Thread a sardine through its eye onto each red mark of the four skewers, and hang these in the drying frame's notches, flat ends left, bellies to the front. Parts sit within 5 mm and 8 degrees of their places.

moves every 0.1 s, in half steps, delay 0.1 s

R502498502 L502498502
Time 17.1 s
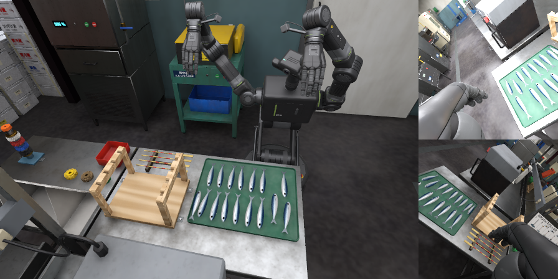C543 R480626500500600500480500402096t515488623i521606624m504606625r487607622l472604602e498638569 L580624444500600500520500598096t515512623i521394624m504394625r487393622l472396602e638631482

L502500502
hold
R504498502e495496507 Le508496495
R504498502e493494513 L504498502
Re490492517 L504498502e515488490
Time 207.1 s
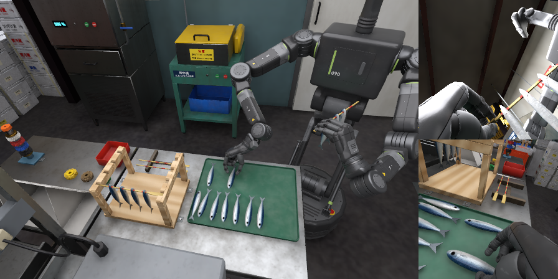C543 R512717420488591460404501529016t516525624i515569625m506543574r490540566l479539560e530645504 L588641403451517586495597478000t516460624i521446625m504449625r487452621l472451609e665668403

R502514502t499505500i500496500
hold
Ri500495500
Rt499505500i500495500
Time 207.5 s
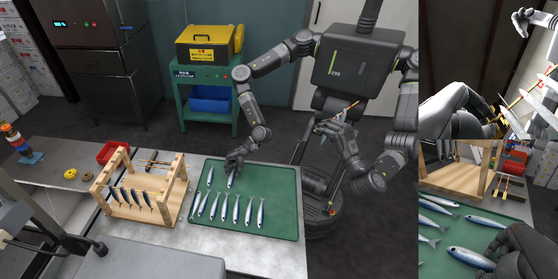C543 R513719420487591460404500529011t516529625i515565625m506543574r490540566l479539560e530646504 L588641403451517586495597478000t516460624i521446625m504449625r487452621l472451609e665668403

Ri500495500
Rt499501500i500499500
Rt500509497i501491497m500500499r500500499l500501499
Rt501518494i503484494m500500497r500500497l501500497
Rt502524491i504479491
Rt501522492m500500497r500500497l501501497
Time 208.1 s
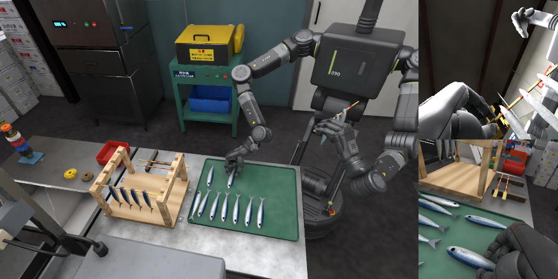C543 R513719420487591460404500529007t516531624i516562625m506544573r490540564l479539558e530646504 L588641403451517586495597478000t516460624i521446625m504449625r487452621l472451609e665668403

R502496502500500500500t501522492i503480492m500500497r500500497l501501497
R502490502m500500497
R506476501500498496500t501518494i502483494m500500497r500500497l500500498e492482505
R517462504499494492500t501511497i501489497m500500497r500500497l500500498
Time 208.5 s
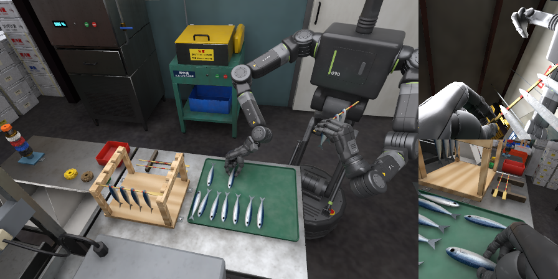C543 R513718421488591460404500529006t516532624i516561625m507544569r490540561l479540555e530645504 L588641403451517586495597478000t516460624i521446625m504449625r487452621l472451609e665668403

R535452508498486482500t501509498i501491498m500500497l500500498
R560450514497478470500m500500497r500501497l500501498
R576448518496472460500t501510497i502489497m500500497l500501498
R591450522493466452500t501513496i502487496e480470560
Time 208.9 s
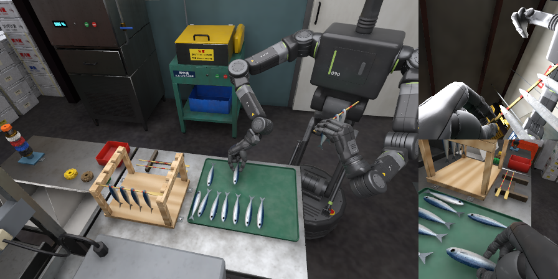C543 R521709422506590458403515519007t516531624i516562625m507544565r490541558l479540552e526639513 L588641403451517586495597478000t516460624i521446625m504449625r487452621l472451609e665668403

R601450525493464451500t501516495i502485495m500501498r500501499l500501499e483472562
R606450529490462449500t501517494i502482493e488478558
R610450532490462449500t502519493i503480492r499502499 Lt499479490m501506497r501505498
R610448532490462449500t502522492i504479491
